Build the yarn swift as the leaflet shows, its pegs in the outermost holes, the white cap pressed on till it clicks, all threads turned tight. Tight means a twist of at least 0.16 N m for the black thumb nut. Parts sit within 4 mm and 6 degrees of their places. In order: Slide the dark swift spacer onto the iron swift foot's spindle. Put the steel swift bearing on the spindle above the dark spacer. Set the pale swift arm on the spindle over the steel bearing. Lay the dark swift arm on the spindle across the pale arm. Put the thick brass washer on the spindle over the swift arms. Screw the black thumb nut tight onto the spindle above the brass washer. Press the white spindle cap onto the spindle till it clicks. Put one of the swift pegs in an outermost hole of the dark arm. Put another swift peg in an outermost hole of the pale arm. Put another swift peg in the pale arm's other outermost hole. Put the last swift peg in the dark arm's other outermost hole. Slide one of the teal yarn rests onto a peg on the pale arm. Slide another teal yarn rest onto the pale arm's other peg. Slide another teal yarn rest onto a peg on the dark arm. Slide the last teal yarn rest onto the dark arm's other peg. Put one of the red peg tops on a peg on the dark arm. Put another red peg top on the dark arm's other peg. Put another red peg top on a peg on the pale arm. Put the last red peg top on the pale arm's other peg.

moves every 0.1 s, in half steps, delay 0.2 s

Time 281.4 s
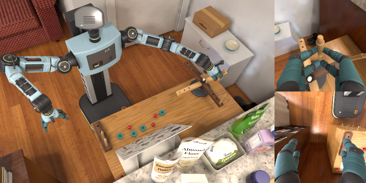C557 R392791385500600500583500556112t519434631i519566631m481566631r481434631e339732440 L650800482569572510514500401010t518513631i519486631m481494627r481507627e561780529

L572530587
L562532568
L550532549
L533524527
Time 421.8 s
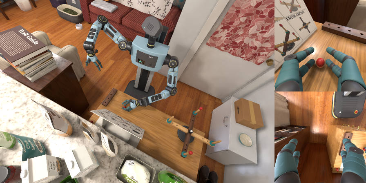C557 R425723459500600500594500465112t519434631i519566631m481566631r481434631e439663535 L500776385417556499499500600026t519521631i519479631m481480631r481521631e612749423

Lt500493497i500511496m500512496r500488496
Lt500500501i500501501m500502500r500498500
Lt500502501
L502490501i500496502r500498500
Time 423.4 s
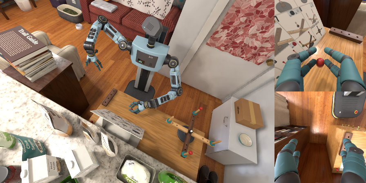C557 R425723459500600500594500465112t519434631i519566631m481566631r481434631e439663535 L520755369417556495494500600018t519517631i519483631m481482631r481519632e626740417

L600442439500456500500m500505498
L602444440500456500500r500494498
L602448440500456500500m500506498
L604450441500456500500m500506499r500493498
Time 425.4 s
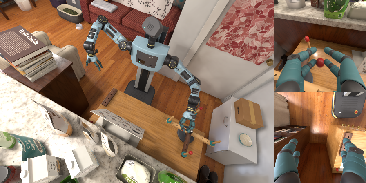C557 R425723459500600500594500465112t519434631i519566631m481566631r481434631e439664535 L618717316487556418401500516018t519517631i519483631m481482631r481518631e656715424

L624490466500454500500e491488479
L625492469498452499500
L627494470498452499500r500490497
L626500472499454497500
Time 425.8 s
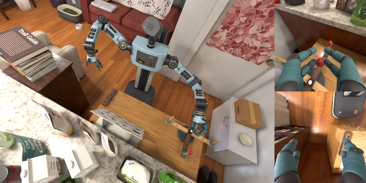C557 R425723459500600500594500465112t519434631i519566631m481566631r481434631e439664535 L641715309509557418401499488018t519517631i519483631m481482631r481518631e655713421

L625504474501454498500
L626506476501454498500m500510497
L625508478499454497500
L618510481499456497500
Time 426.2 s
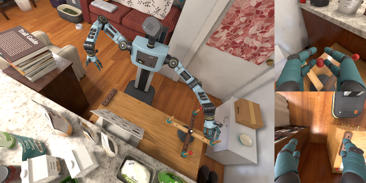C557 R425723459500600500594500465112t519434631i519566631m481566631r481434631e439664535 L664714303532557424408499461018t519517631i519483631m481482631r481518631e650712414

L609512485499460497500
L588514490499470497500r500489497
L567514494
L545510498
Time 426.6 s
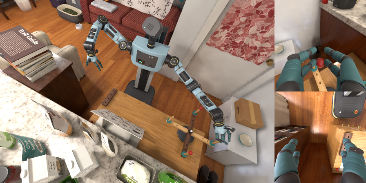C557 R425723459500600500594500465112t519434631i519566631m481566631r481434631e439664535 L686716299550557435421499439018t519517631i519483631m481482631r481518631e642706406

L523504499r500489496
Lm500511497
hold
L499500502
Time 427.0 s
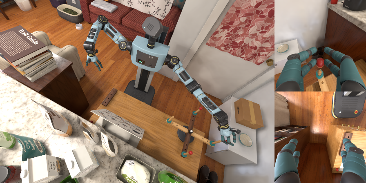C557 R425723459500600500594500465112t519434631i519566631m481566631r481434631e439664535 L694718298553556437424500435018t519517631i519483631m481482631r481517632e640703404

hold
hold
hold
Lm500512497
hold
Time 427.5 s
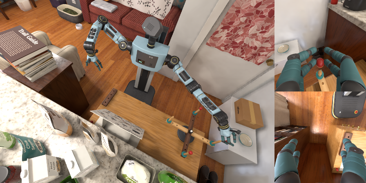C557 R425723459500600500594500465112t519434631i519566631m481566631r481434631e439664535 L694718298554556437424500435018t519517631i519483631m481482631r481517631e640703404

Lm500512496r500489495
hold
hold
Lr500488496
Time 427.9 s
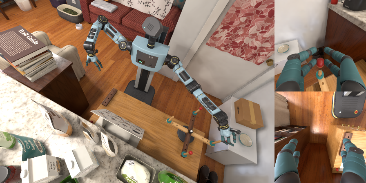C557 R425723459500600500594500465112t519434631i519566631m481566631r481434631e439664535 L694718298554556437424500435018t519517631i519483631m481483632r481518631e640703404

Lm500512495
L497498505
hold
Lr500487496
hold
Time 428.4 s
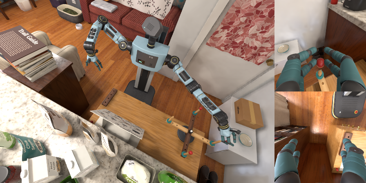C557 R425723459500600500594500465112t519434631i519566631m481566631r481434631e439664535 L694718298554556437424500435018t519517631i519483631m481483631r481518631e641704404

hold
L493512512
L486526522r500486495
L484532525
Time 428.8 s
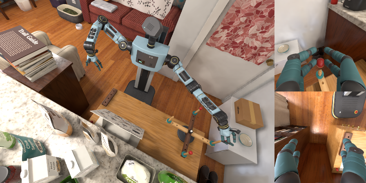C557 R425723459500600500594500465112t519434631i519566631m481566631r481434631e439664535 L694718298554556437424500435018t519517631i519483631m481483631r481518631e641705405

L487528520e524524527
L492522514e515512518
L496516507r500486495e509504509
L498514503
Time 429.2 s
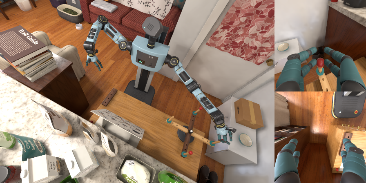C557 R425723459500600500594500465112t519434631i519566631m481566631r481434631e439664535 L691723302554556437424500435018t519517631i519483631m481483631r481518631e646710410

L499512502
L501512503r500485495
L501512503
L500514504m500512495
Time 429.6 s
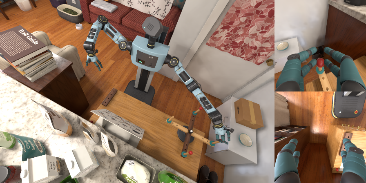C557 R425723459500600500594500465112t519434631i519566631m481566631r481434631e439664535 L691726302554556437424500435018t519517631i519483631m481483631r481518631e646711411

L498514503
L499508502
hold
Lm500513495
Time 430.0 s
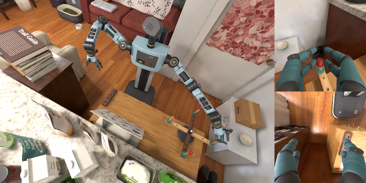C557 R425723459500600500594500465112t519434631i519566631m481566631r481434631e439664535 L691729302554556437424500435018t519517631i519483631m481482631r481517631e646712411

hold
hold
Lt500510500i500490500m500502497r500497497
Lm500501497r500499497
Lm500500497r500501497
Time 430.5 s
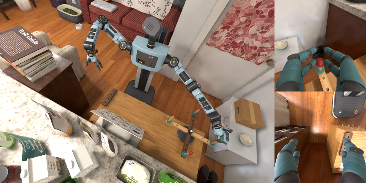C557 R425723459500600500594500465112t519434631i519566631m481566631r481434631e439664535 L691729302554556437424500435022t519520631i519481631m481482631r481517631e646712411

Li500496500m500499499r500502498
Lm500497500r500503499
Lm500496501r500504501
Lm500494502r500506502
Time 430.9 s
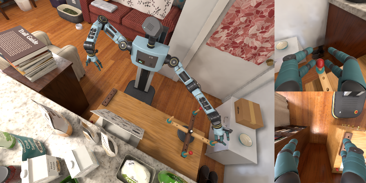C557 R425723459500600500594500465112t519434631i519566631m481566631r481434631e439664535 L691729302554556437424500435037t519527631i519473631m481480629r481520628e646712411

Lm500495502r500506502
hold
Lm500498501
hold
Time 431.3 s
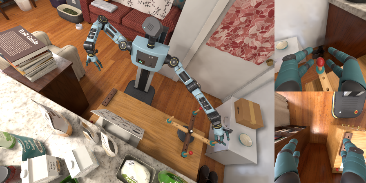C557 R425723459500600500594500465112t519434631i519566631m481566631r481434631e439664535 L691729302554556437424500435038t519527631i519473631m481474631r481526630e646712411

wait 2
L497478505t500498500i500504499m500503499r500498500
L495460509t500494499i500510498m500509498r500492499
L493450517t500498500i500504499m500504499r500498500
L494450527i500498501m500499501r500501501
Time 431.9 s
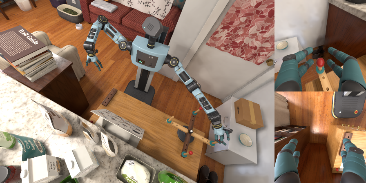C557 R425723459500600500594500465112t519434631i519566631m481566631r481434631e439664535 L690726303554556437424500435032t519525631i519477631m481476630r481524630e647711411

L493448542500498500500
L487444559i500497501m500497501
L477440581500492500500
L468442599500486500500
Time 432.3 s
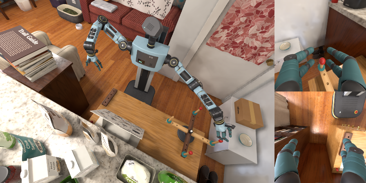C557 R425723459500600500594500465112t519434631i519566631m481566631r481434631e439664535 L689717309554556437425500434033t519525631i519476631m481476631r481525631e653710416

L454452607502482501500
L446466609502482501500
L442482603502482501500
L448492593502484501500
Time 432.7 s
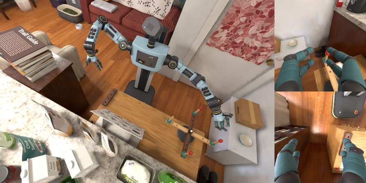C557 R425723460500600500594500465112t519434631i519566631m481566631r481434631e439664535 L682708327560555442430500428033t519525631i519475631m481475631r481525631e661708428

L455496573502488501500
L464500553
L476500530
hold
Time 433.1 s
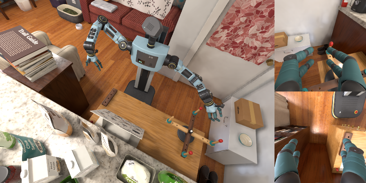C557 R425723459500600500594500465112t519434631i519566631m481566631r481434631e439664535 L673707341563555446435499424033t519525631i519475631m481475631r481525631e660717432

L497500505502498501500
hold
hold
hold
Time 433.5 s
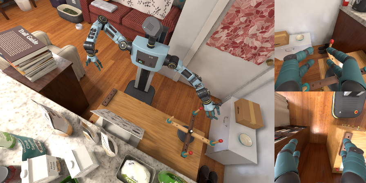C557 R425723459500600500594500465112t519434631i519566631m481566631r481434631e439664535 L672707343564556447436500423033t519525631i519475631m481475631r481525631e660717433

B500496497
B501490493
B502482488
B503474483
B504467479
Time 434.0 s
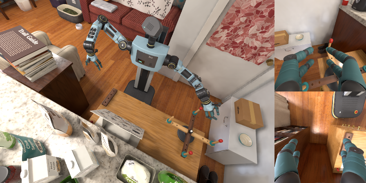C557 R423722462500600500593500463112t519434631i519566631m481566631r481434631e436664538 L668708342563556446435500424033t519525631i519475631m481475631r481525631e655717431

B504461474
B505455470
B505450466
B505445463
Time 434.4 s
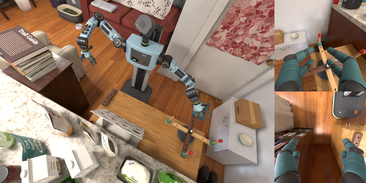C557 R405723475500600500590500457112t519434631i519566631m481566631r481434631e423664551 L641707338559556442430500429033t519525631i519475631m481475631r481525631e633717428

B505440460
B506436458
B506433456
B506431454
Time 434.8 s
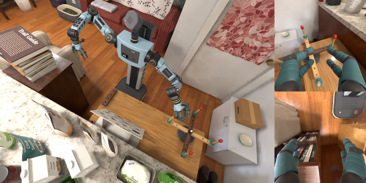C557 R380723500500600500585500447112t519434631i519566631m481566631r481434631e406664574 L598707336552556435422500437033t519525631i519475631m481475631r481525631e600717427

B506429453
B506429453
B506430453
B506431454
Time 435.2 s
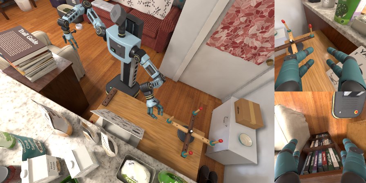C557 R352723533500600500576500435112t519434631i519566631m481566631r481434631e388664604 L546707341542556429414500449033t519525631i519475631m481475631r481525631e560717430

B506432455
B506435457
B505438459
B505442462
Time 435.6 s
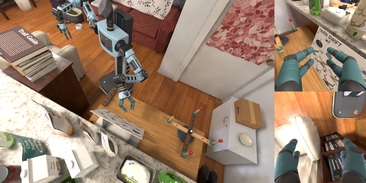C557 R330723570500600500566500425112t519434631i519566631m481566631r481434631e376664634 L495707353532556424408500461033t519525631i519475631m481475631r481525631e522717439

B505447465
B505453468
B504459472
B503465477
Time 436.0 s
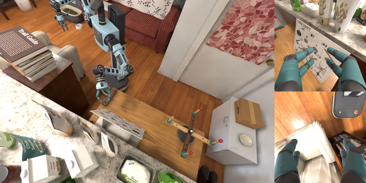C557 R316723603500600500558500418112t519434631i519566631m481566631r481434631e370664660 L455707368523556420404500472033t519525631i519475631m481475631r481525631e493717449

B503472482
B503479486
B502487491
B501494496
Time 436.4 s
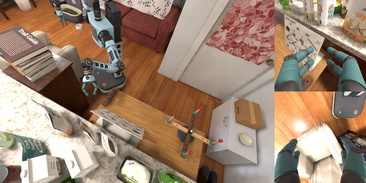C557 R310723622500600500552500415112t519434631i519566631m481566631r481434631e367664674 L433707379518556419402500478033t519525631i519475631m481475631r481525631e478717456

hold
hold
hold
hold
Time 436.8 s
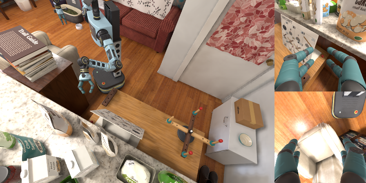C557 R309723625500600500551500414112t519434631i519566631m481566631r481434631e367664675 L429707380517556419402500480033t519525631i519475631m481475631r481525631e476717457

L505506496
L507518488
L505536475
L495554468
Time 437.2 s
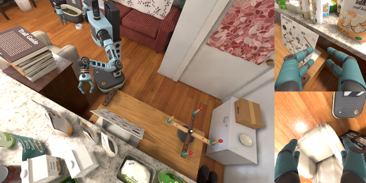C557 R309723625500600500551500414112t519434631i519566631m481566631r481434631e367664675 L429708380517556419402500480033t519525631i519475631m481475631r481525631e476718458

L484570459500502500500
L472582452e490504497
L465590448500504500500e483500493
L460594445499506502500e474504490
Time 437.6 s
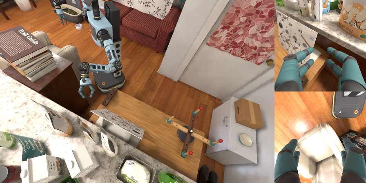C557 R309723625500600500551500414112t519434631i519566631m481566631r481434631e367664675 L428718373517556419402500480033t519525631i519475631m481475631r481525631e475719458

L460596445499506502500
L463596443497506501500
L475594442
L487594445
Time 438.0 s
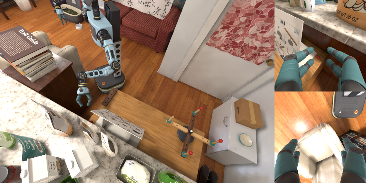C557 R309723625500600500551500414112t519434631i519566631m481566631r481434631e367664675 L421735363515556419402500481033t519525631i519475631m481475631r481525631e468721456

L509588450
L527582456
L546570464500502500500
L554556473
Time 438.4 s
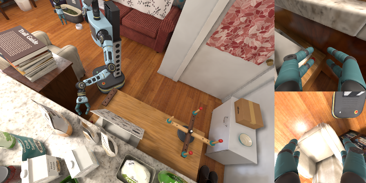C557 R309723625500600500551500414112t519434631i519566631m481566631r481434631e367664675 L419752352515556418402500483033t519525631i519475631m481475631r481525631e460726456

L552540485e519496504
L542526494
L525514500
hold
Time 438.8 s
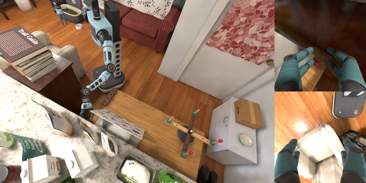C557 R309723625500600500551500414112t519434631i519566631m481566631r481434631e367663675 L428762347514556418401500483033t519525631i519475631m481475631r481525631e462726457

L503500502
hold
hold
hold
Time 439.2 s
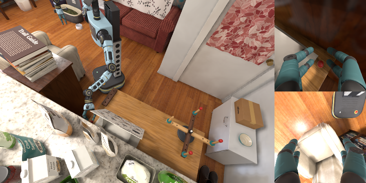C557 R309723625500600500551500414112t519434631i519566631m481566631r481434631e367663675 L430763347514556418401500483033t519525631i519475631m481475631r481525631e463726457

hold
L502514497
L502528492
L502538492
L502536492
L500534496
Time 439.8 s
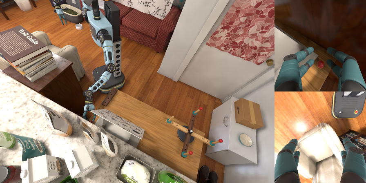C557 R309723625500600500551500414112t519434631i519566631m481566631r481434631e367663675 L430768346514556418401500483033t519525631i519475631m481475631r481525631e460727457

L501528498
L502526501
L503522499
hold
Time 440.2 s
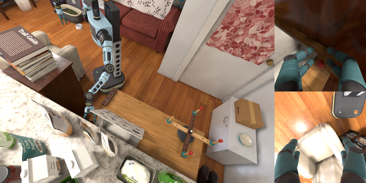C557 R309723625500600500551500414112t519434631i519566631m481566631r481434631e367663675 L430773345514556418401500483033t519525631i519475631m481475631r481525631e457728457

L499506502
hold
hold
L502498501
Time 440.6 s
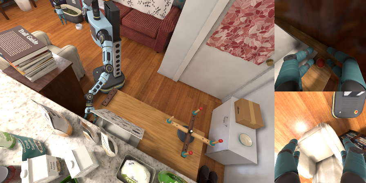C557 R309723625500600500551500414112t519434631i519566631m481566631r481434631e367663675 L430776345514556418401500483033t519525631i519475631m481475631r481525631e455729457

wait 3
Lt500496500i500505500m500505500r500494500
hold
Lt500496500i500506500m500505500r500494500
Lt500496500i500504500m500505500r500496500
Lt500499500i500503499m500503499r500496499
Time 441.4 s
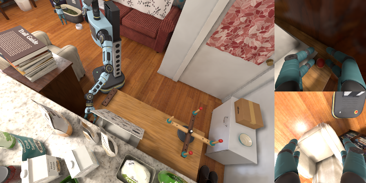C557 R309723625500600500551500414112t519434631i519566631m481566631r481434631e367663675 L430776345514556418401500483026t519521631i519479631m481479631r481520631e455729457

Lt500496499i500508497m500509497r500491497
Lt500492497i500514494m500515494r500485494
Lt500490496i500515494m500517493r500482493
hold
